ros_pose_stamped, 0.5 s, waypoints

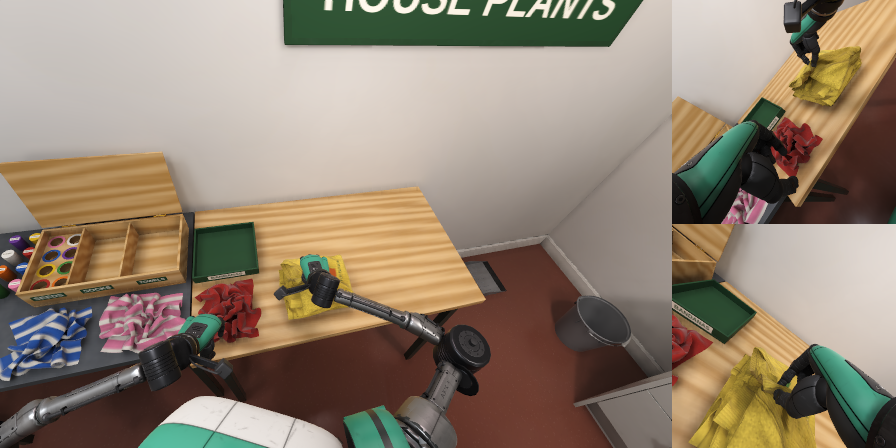R 537 -190 156, 18 0 -98, 98 -3 18, 0, tips 16 38 124, 16 54 124, 6 45 62, -10 43 56, -22 42 51. L 387 65 189, 1 0 -100, -91 41 -1, 20, tips 15 -22 125, 15 -71 125, 6 -44 74, -10 -40 66, -22 -39 60. Base. Camera 86 -74 971, 60 -24 -76, -26 -96 10
right_pose: {position: {x: 0.5370, y: -0.1895, z: 0.1557}, orientation: {x: 0.715, y: 0.693, z: 0.064, w: 0.062}}
right_gripper: {position: 0.0000}
right_thumb: {thumb_x: 0.0157, thumb_y: 0.0380, thumb_z: 0.1236}
right_index: {index_x: 0.0164, index_y: 0.0540, index_z: 0.1244}
right_middle: {middle_x: 0.0064, middle_y: 0.0453, middle_z: 0.0623}
right_ring: {ring_x: -0.0101, ring_y: 0.0433, ring_z: 0.0558}
right_little: {little_x: -0.0218, little_y: 0.0415, little_z: 0.0510}
left_pose: {position: {x: 0.3869, y: 0.0650, z: 0.1889}, orientation: {x: -0.543, y: 0.840, z: -0.002, w: 0.003}}
left_gripper: {position: 0.0203}
left_thumb: {thumb_x: 0.0147, thumb_y: -0.0223, thumb_z: 0.1247}
left_index: {index_x: 0.0152, index_y: -0.0714, index_z: 0.1254}
left_middle: {middle_x: 0.0064, middle_y: -0.0437, middle_z: 0.0743}
left_ring: {ring_x: -0.0098, ring_y: -0.0400, ring_z: 0.0660}
left_little: {little_x: -0.0217, little_y: -0.0389, little_z: 0.0598}
base: {forward: 0.0000, left: 0.0000, turn_left: 0.000}

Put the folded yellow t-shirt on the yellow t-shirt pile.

right_pose: {position: {x: 0.5719, y: -0.2158, z: 0.2086}, orientation: {x: 0.747, y: 0.625, z: 0.148, w: 0.173}}
right_thumb: {thumb_x: 0.0167, thumb_y: 0.0498, thumb_z: 0.1196}
right_index: {index_x: 0.0181, index_y: 0.0439, index_z: 0.1200}
right_middle: {middle_x: 0.0064, middle_y: 0.0446, middle_z: 0.0631}
right_ring: {ring_x: -0.0102, ring_y: 0.0436, ring_z: 0.0556}
right_little: {little_x: -0.0214, little_y: 0.0415, little_z: 0.0509}
left_pose: {position: {x: 0.3869, y: 0.0652, z: 0.1889}, orientation: {x: -0.543, y: 0.840, z: -0.002, w: 0.003}}
left_gripper: {position: 0.0202}
left_thumb: {thumb_x: 0.0144, thumb_y: -0.0228, thumb_z: 0.1240}
left_index: {index_x: 0.0153, index_y: -0.0712, index_z: 0.1260}
left_middle: {middle_x: 0.0063, middle_y: -0.0435, middle_z: 0.0736}
left_ring: {ring_x: -0.0099, ring_y: -0.0399, ring_z: 0.0654}
left_little: {little_x: -0.0215, little_y: -0.0389, little_z: 0.0599}
base: {forward: -0.0001, left: 0.0001, turn_left: 0.000}
